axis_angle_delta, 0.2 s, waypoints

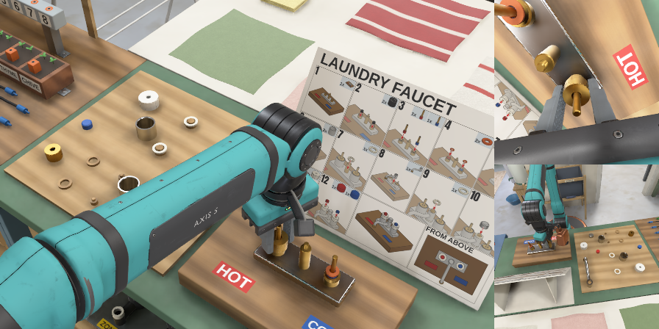R 542 -101 89, 0 0 -100, -87 49 0, 31. Camera 4 -327 873, 61 32 -72, 47 -88 0

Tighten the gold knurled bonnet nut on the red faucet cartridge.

position: 0.0 0.0 0.0; rotation: 0.00 0.00 -1.00 36.0; gripper: 2.0
